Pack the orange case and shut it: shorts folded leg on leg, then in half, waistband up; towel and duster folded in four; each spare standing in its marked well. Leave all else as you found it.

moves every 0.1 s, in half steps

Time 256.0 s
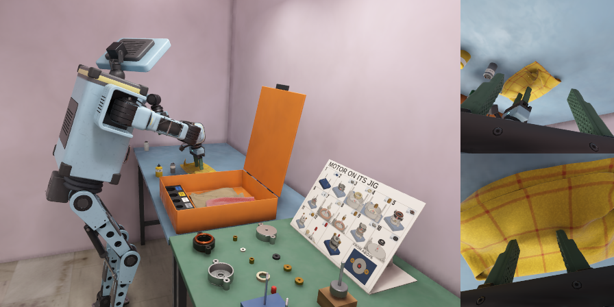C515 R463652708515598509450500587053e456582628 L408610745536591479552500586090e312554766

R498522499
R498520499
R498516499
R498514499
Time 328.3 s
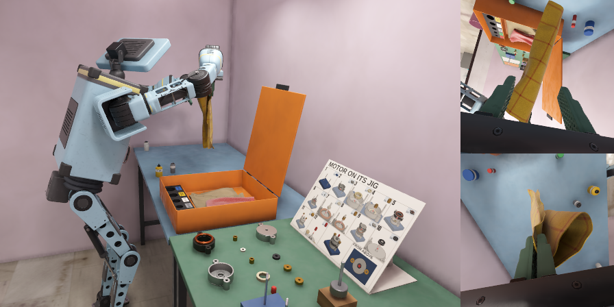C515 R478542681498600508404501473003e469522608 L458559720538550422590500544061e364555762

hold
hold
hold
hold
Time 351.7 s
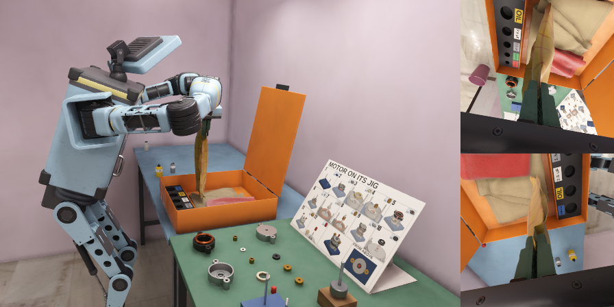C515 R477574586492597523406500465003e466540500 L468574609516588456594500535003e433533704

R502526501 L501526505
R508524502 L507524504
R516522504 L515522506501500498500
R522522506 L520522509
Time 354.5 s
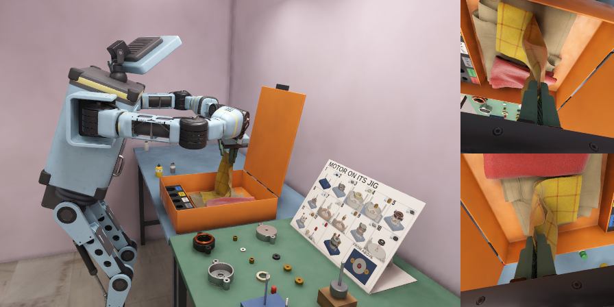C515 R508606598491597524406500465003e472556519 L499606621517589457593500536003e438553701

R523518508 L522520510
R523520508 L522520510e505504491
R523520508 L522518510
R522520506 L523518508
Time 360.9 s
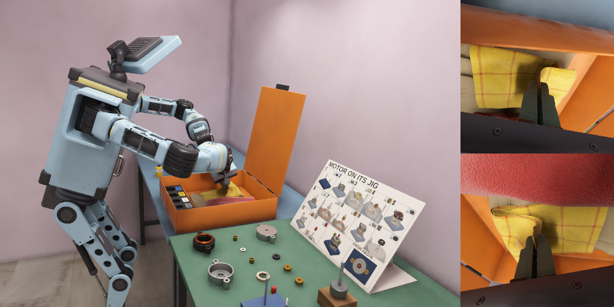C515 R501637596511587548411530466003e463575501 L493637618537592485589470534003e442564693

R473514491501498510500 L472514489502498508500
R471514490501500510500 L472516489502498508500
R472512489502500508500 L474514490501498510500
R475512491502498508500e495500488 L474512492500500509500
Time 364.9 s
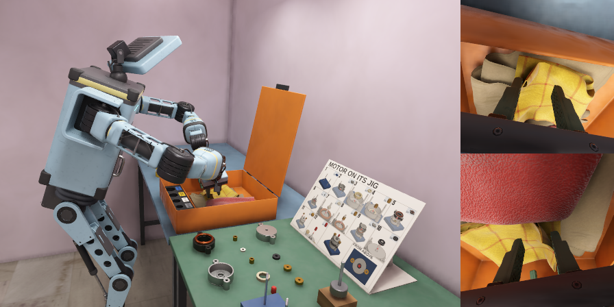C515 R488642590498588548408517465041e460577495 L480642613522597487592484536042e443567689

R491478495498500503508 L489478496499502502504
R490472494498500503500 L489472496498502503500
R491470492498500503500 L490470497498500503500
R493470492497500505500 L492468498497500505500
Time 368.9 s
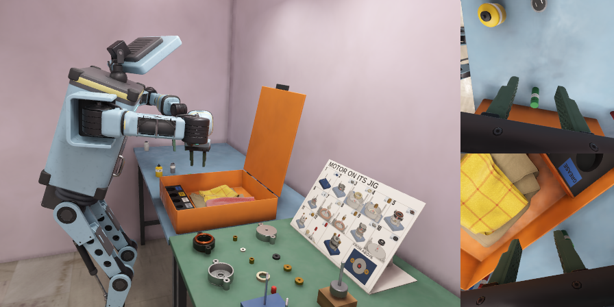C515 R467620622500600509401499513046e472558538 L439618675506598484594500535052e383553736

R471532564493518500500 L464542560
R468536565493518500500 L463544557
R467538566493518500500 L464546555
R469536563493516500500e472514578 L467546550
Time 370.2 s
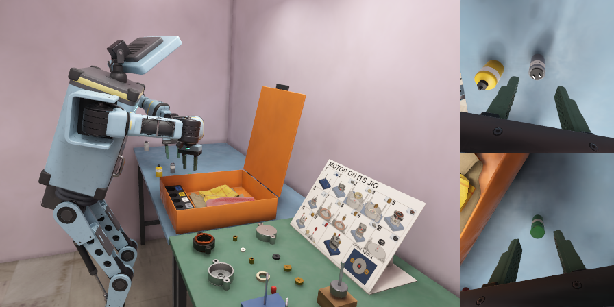C515 R456632644500600499406500533046e461565569 L427634694506599484594500535052e360554737

R502510501 L500510500
R500516500 L500516500
R498520499 L501520498500498500497
R498526499 L499524497
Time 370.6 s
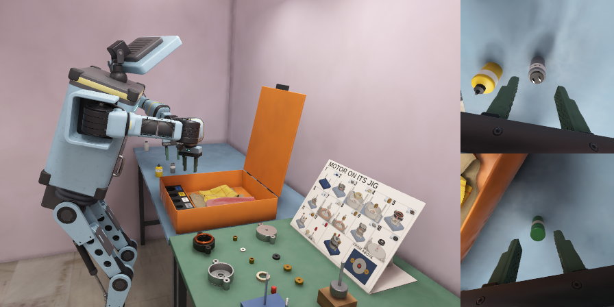C515 R456635644500600499406500533046e461567569 L427637693506599484594500535049e362554737

R500530500503500499497 L498528499
R500530500 L500530500
R500528500 L500528500
R500526500 L499526497
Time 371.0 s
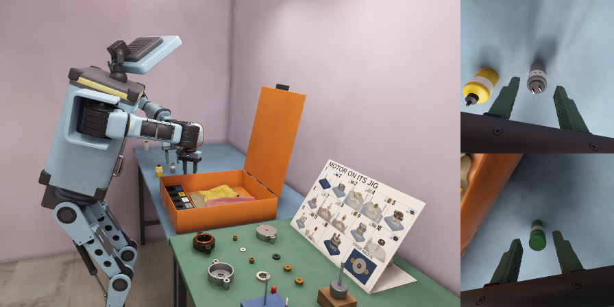C515 R456642644500600501406500533043e460571569 L426643693506599484593500536049e364556737

R500522500 L499522497500500500497
R500518500 L500516500
R500512500 L499510502
R500506500 L500506500
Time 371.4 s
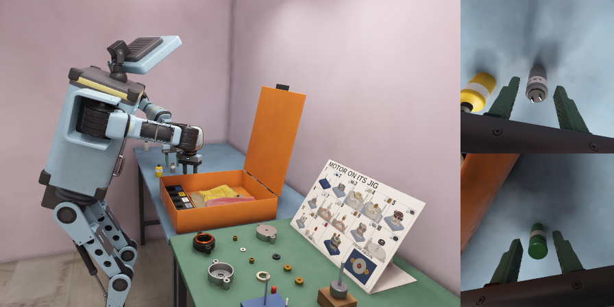C515 R456646644500600500406500533043e459573569 L426647693506599484593500536049e366557737

hold
hold
hold
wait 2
R500500500500500500478 L500500500498500499477
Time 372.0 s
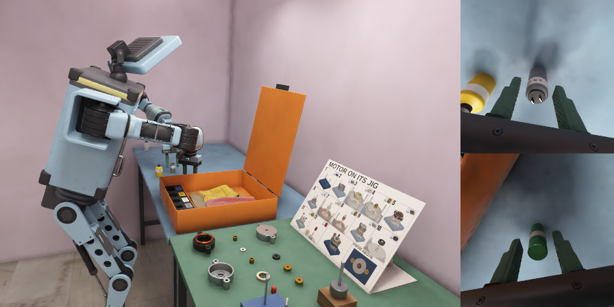C515 R456646644500600501406500533043e459573569 L426647693506599484593500536046e366557737

R500500500500500500460 L500500500498500499460
R497500501500500500466 L500500500500500500468
hold
hold
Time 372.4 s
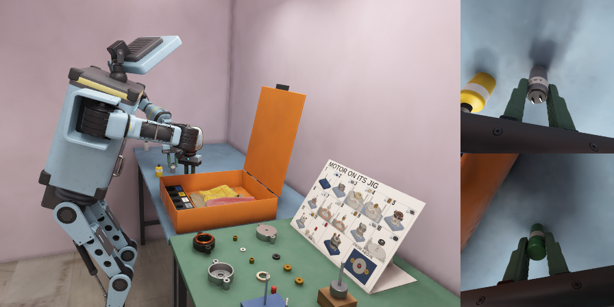C515 R456646644500600501406500533022e459573569 L426647693506598484593500536027e366557737

hold
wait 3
R500490500 L500488500
R500476500497500501500e503480502 L500474500
R501460498e507470500 L500458500
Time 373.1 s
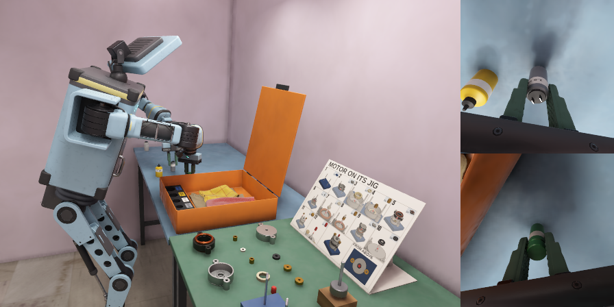C515 R456642644500600500406500533022e460571569 L426644693506598484593500536027e365556737

R499448497 L500446500
R501440494 L501440498
R500438491 L501440498
R502440488 L502446497500502500500
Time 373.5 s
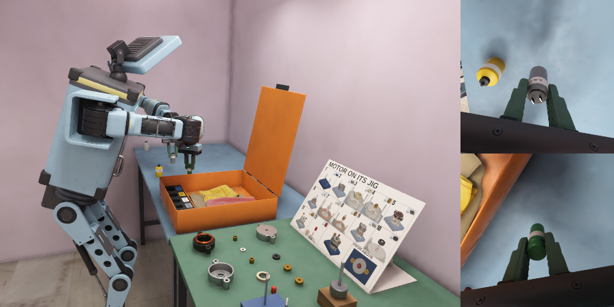C515 R456630643500600500406500533022e462565567 L427631693506598484593500536027e360553737

R502444480499500502500 L504452493
R500446468 L507458488
R502446453e523464456 L511460481
R501450441 L513464473
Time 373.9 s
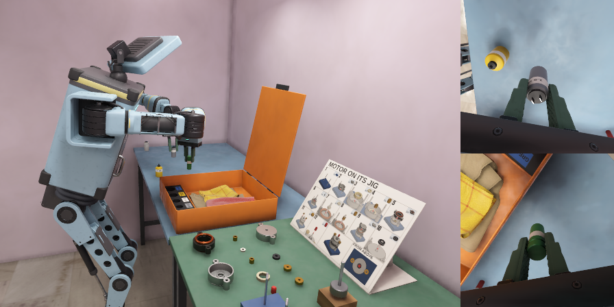C515 R456618635500600499405500533022e466558560 L428622690506598484594500535027e360552737

R502456436 L512470470
R501470434 L512476470
R503482435 L511482472
R502492436500502500500 L512486475
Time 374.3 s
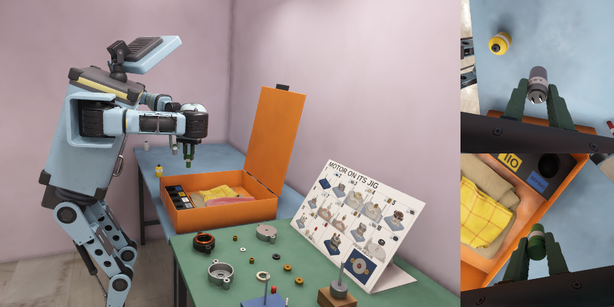C515 R456612622500600499406500533022e471554547 L431617684506598484594500535027e366553738

R502498436500504500500 L511488476
R503500435e507494439 L508490477
R503500430499502502500e505492434 L509492475e528494500
R502500428499502502500 L509492475
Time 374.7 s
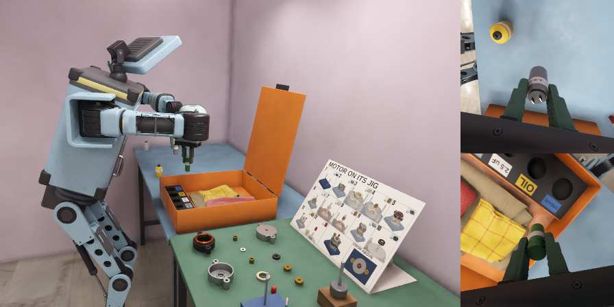C515 R457612606499600500406500535022e472553533 L433615678506598484594500535027e372553738

R502502428499504502500 L509492475
R502502428 L509494475
R501502425498502499500 L511494476
R501502425498502499500 L509494475
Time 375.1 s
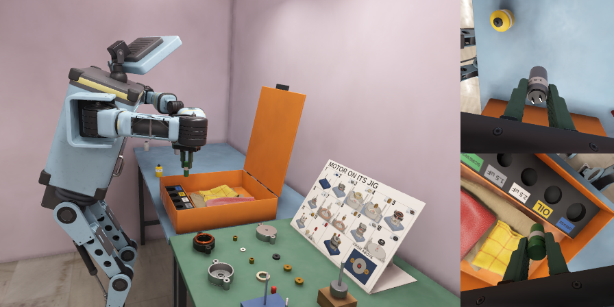C515 R458612590500600499407500537022e471554516 L435614673506598484594500535027e378552737

R503502426500504500500 L508494477
R503504426e477494423 L508496477
R504504429499502502500 L508496477
R503504430 L508496477
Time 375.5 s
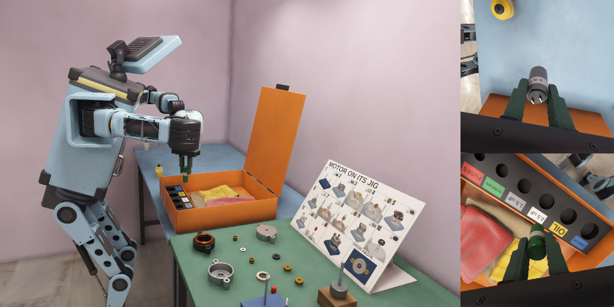C515 R458613574499600500408499539022e467553500 L437613668506598484594500535027e385552736

R501506434500502500500 L509498480
R502504436500504500500 L509498480
R501504441 L507498479
R501508445498502499500 L506498481
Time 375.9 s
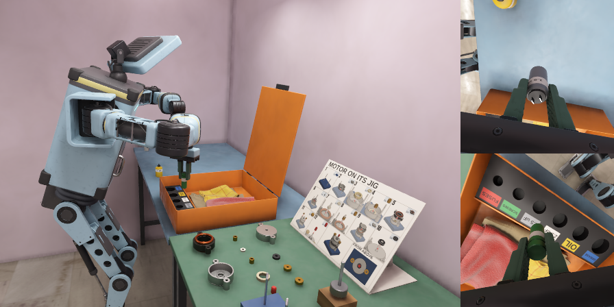C515 R459614561499600500409499541022e460554485 L439612664506598484594500535027e390552735

R502514448 L506500481
R502530453 L507500483
R502546455 L507500483
R501554462e474516469 L506500485
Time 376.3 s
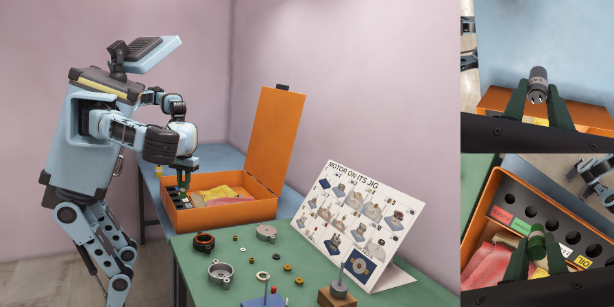C515 R459622551500600499409500541022e452557476 L441612660506598484594500535027e395552733

R502550469 L504500489
R501538478 L502498492
R502526485 L501498494
R500514491
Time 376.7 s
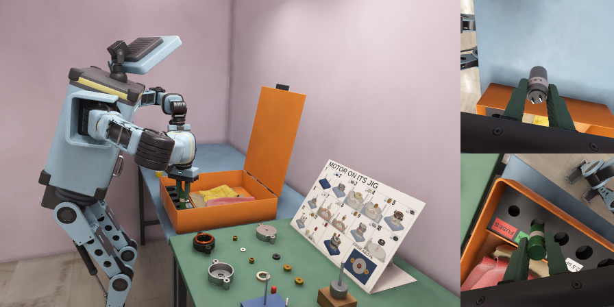C515 R460630546500600499409500541022e449559472 L441612658506598484594500535027e398552733

R499504497
hold
L500500500
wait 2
R500502500
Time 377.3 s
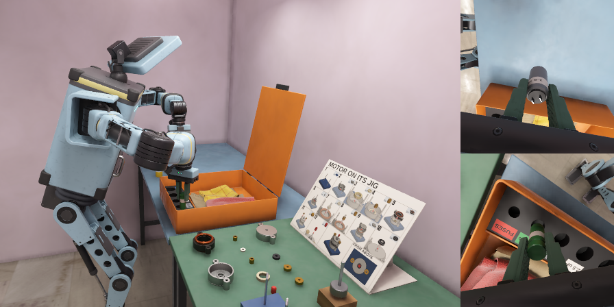C515 R459630546500600499409500541022e449560472 L441612658506598484594500535027e398552733

R500506500502500501500
R498510499
R498512499503500499500
R497512501
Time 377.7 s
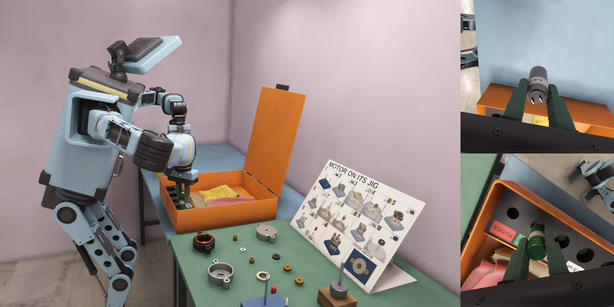C515 R459632546500600500409499541022e448561471 L441612658506598483594500535027e398552733

R500510500
R500510500
R500510500
R500510500
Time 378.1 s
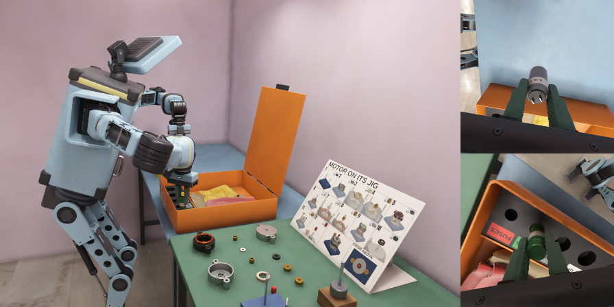C515 R459634546500600501409499541022e448562471 L441612658506598484594500535027e398552733

R500510500
R500510500
R500510500
R500512500
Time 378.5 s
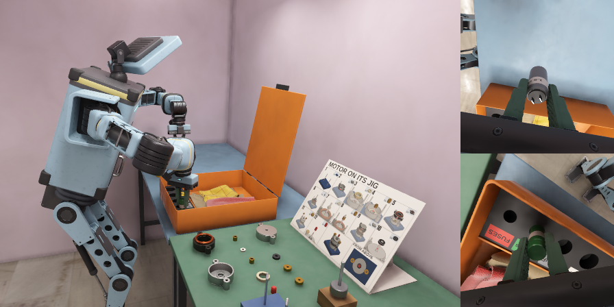C515 R459636546500600501409499541022e448563472 L441612658506598484594500535027e398552733

R500512500
R500510500
R500510500
R500510500
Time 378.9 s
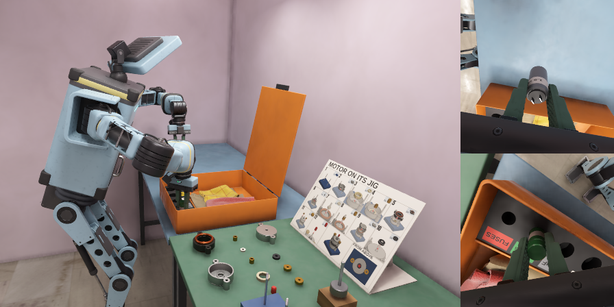C515 R459639546500600501409499541022e448564472 L441612658506598484594500535027e398552733

R500510500
R500510500
R500510500
R500508500
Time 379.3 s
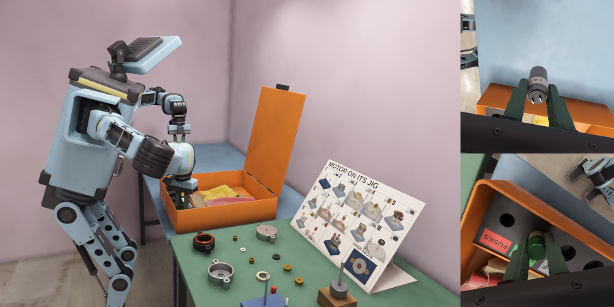C515 R459640546500600501409500541022e448565472 L441612658506598484594500535027e398552733

R500500500
hold
hold
hold
hold
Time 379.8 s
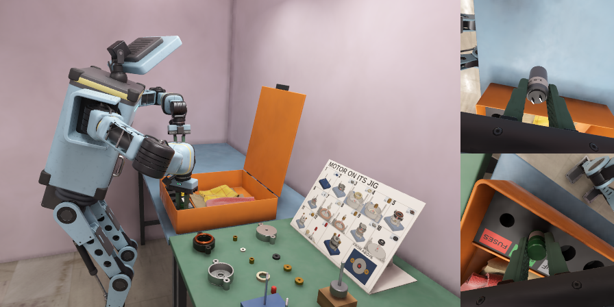C515 R459640546500600501409500541022e448565472 L441612658506598484594500535027e398552733

hold
R500500500500500500514
hold
hold
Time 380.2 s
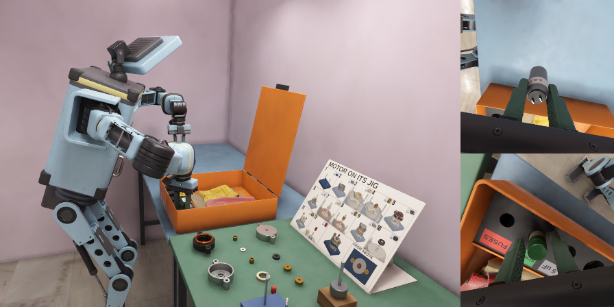C515 R459640546500600501409500541036e448565472 L441612658506598484594500535027e398552733

hold
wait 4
R500490500 L501500494
R500476500 L502500488
R500462500 L504500477
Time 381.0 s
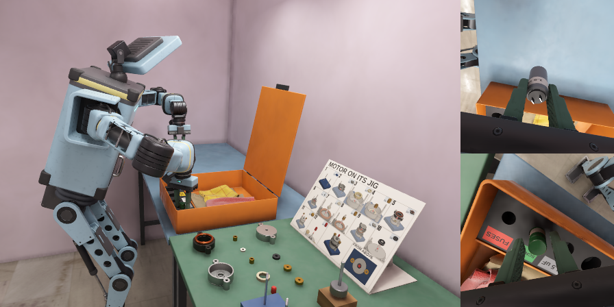C515 R459638546500600501409500541036e448564472 L441612657506598484594500535027e399552732

R500452500497500501500 L506500469
R502448497 L508500458
R503448495 L508502449
R507452488 L509502440
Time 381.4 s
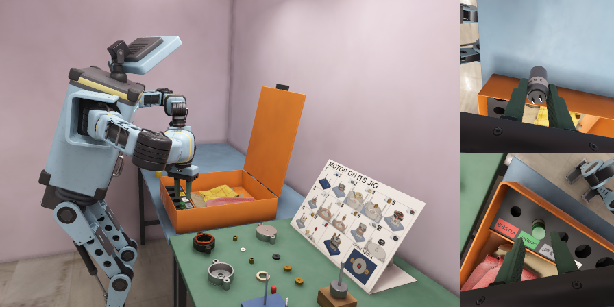C515 R460626545500600500409500541036e447559471 L443612647506598484594500535027e409553727

R514456480 L510500434
R518458473 L510500430e570498450
R519462467 L510502430e567496446
R522466466500502500500 L509502432
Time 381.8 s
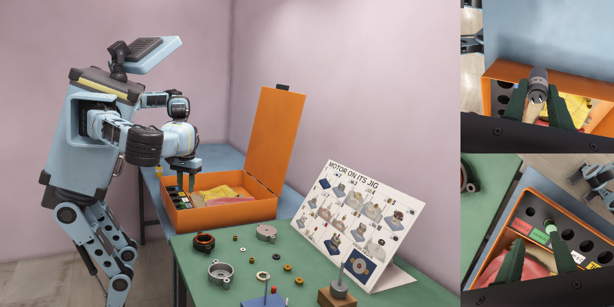C515 R463617539500600500409500541036e443555466 L446613632506598484594500535027e424553717

R521472468500504500500 L507502431
R522472466500506500500 L507502431
R522474462500506500500e475482483 L509502432
R524476458500508500500 L510502430
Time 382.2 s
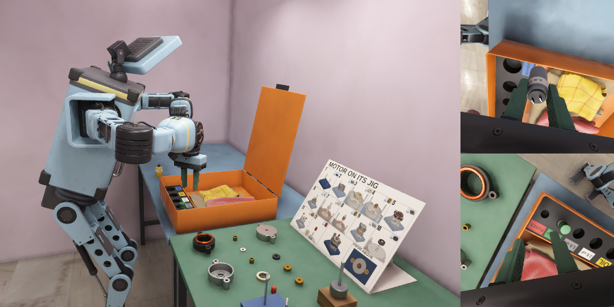C515 R468611532500600500411500545036e438552462 L447613617506598484594500535027e436554704

R526476455500508500500 L509502427
R528478451500508500500 L508504426
R528478451500508500500 L508502429
R529478452500510500500 L508504429e532500428
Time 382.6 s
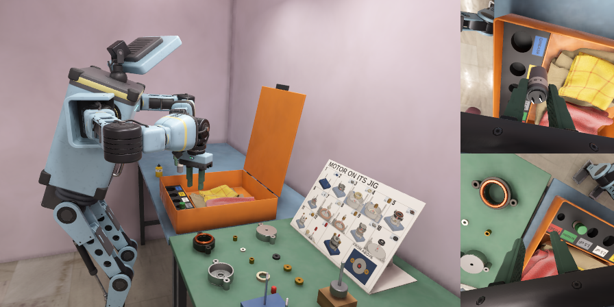C515 R474606521500600500414500550036e431550458 L450614601506598484594500535027e445555689

R530480451498510499500 L508506429e527500428
R529482450498508499500 L510506430e522504430
R529482452500508500500 L509506432e518506432
R529484454500508500500 L508508433
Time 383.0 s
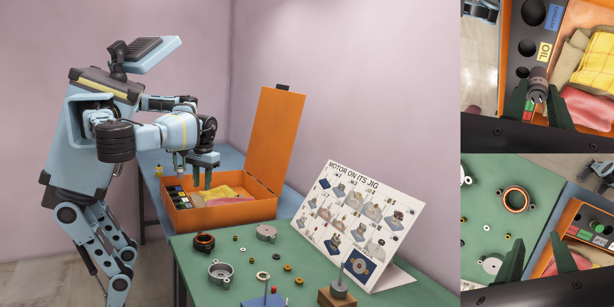C515 R481602511500600500417500556036e427550456 L452615586506599484594500535027e450556673

R526486455500508500500 L507508435
R524484458500508500500 L508506438
R524488463500508500500 L506510441
R522490466498508499500 L506512446
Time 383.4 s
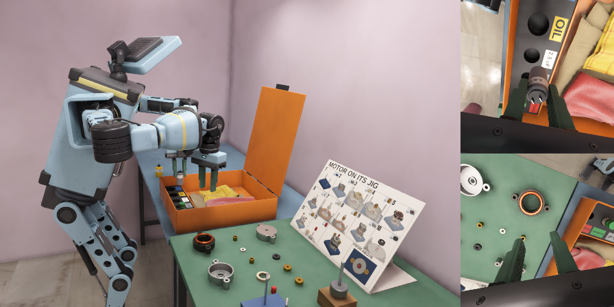C515 R486599502500600500421499561036e426550455 L453617573506598484594500535027e452558660

R519492471498508499500 L506514448
R516492477500508500500 L504524452
R514494480500506500500 L504538456
R512494484 L503544463e495518460
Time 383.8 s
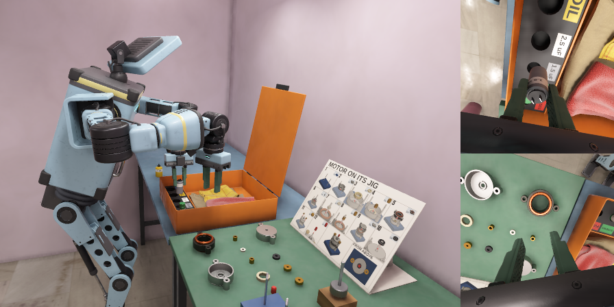C515 R489598498500600500424500565036e425549455 L454622564506599484594500535027e452562649

R508496486498502499500 L503546470
R506498490 L503538479
R504500493500502500500 L502528485
hold
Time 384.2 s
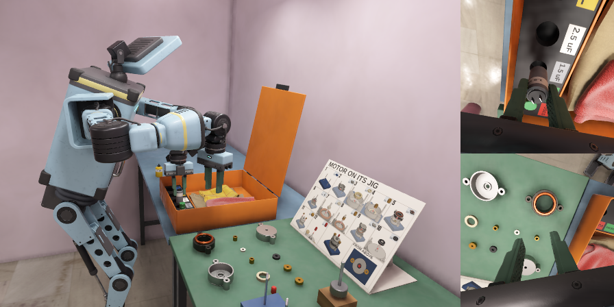C515 R491597495500600500425500566036e425549455 L455631558506598484594500535027e451565643

hold
L500500500
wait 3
L500502500
L499506502
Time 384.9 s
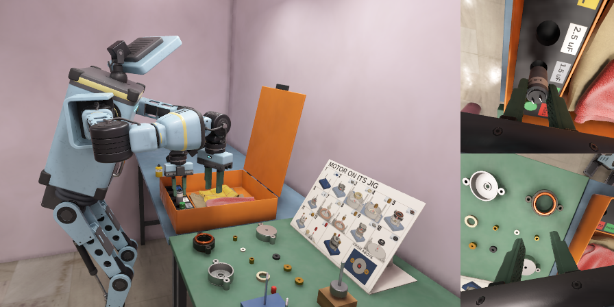C515 R491597495500600500425500566036e425549455 L455631558506598483594500535027e450566643

L499510502
L499510502
L500510500
L500512500
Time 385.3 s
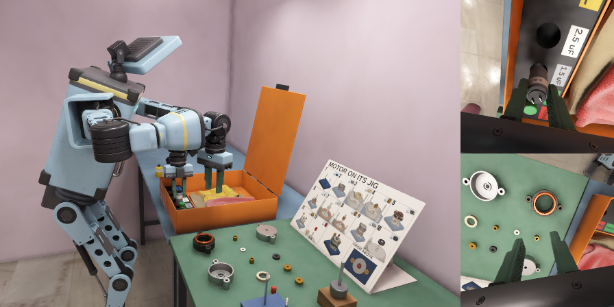C515 R491597495500600500425500566036e425549455 L455633559506598483594500535027e450567643

L500512500
L500510500
L500510500
L500510500
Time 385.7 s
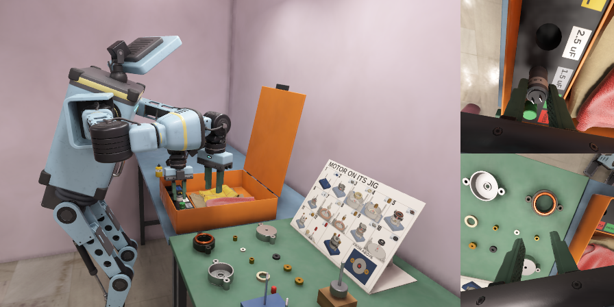C515 R491597495500600500425500566036e425549455 L455636558506598483594500535027e450568643

L499512502
L500512500
L500510500
L500510500
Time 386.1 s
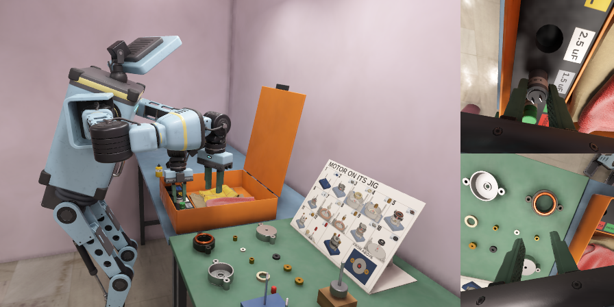C515 R491597495500600500425500566036e425549455 L455638558506598483594500535027e450570643

L500510500
L500510500
L500510500
L499510502
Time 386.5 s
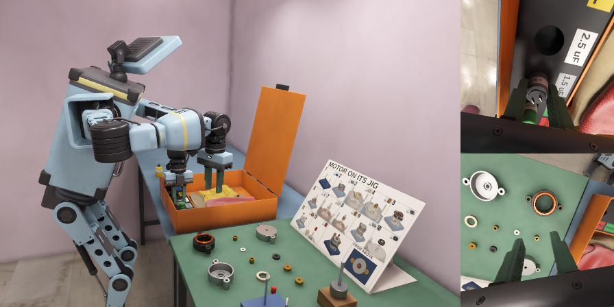C515 R491597495500600500425500566036e425549455 L455641558506598484594500535027e449571643

L499510502
L500512500
L500510500
L500500500
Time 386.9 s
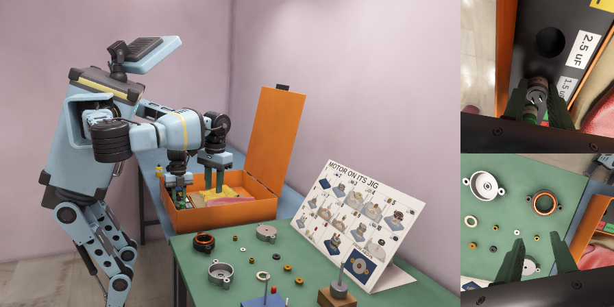C515 R491597496500600500425500566036e425549455 L455642558506598483594500535027e449572642

hold
hold
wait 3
L500500500500500500510
hold
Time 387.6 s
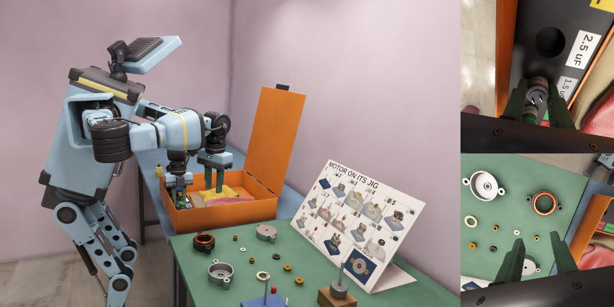C515 R491597495500600500425500566036e425549455 L455642558506598483594500535035e449572642

hold
hold
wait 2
L500484500
L500466500
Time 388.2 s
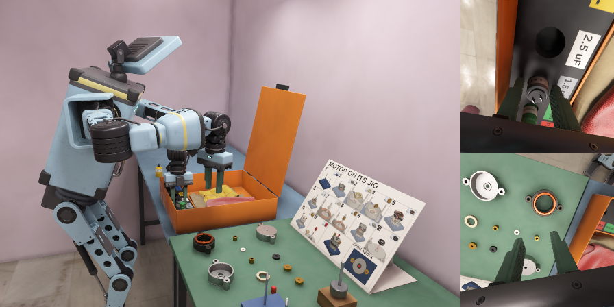C515 R491597495500600500425500566036e425549455 L455641558506598483594500535037e449572643

L501448503
L502436508500498500500
L502430524500496500500
L501432542500492500503e510456543
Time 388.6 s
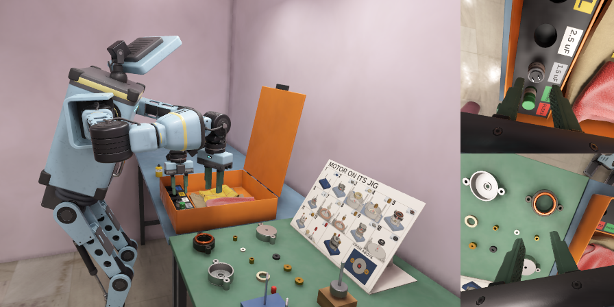C515 R491597495500600500425500566036e425549455 L455630560506598483593500536037e451565646

L502438570500490500500
L500446590502490501500
L498464596502486501500
L500476597500482500500
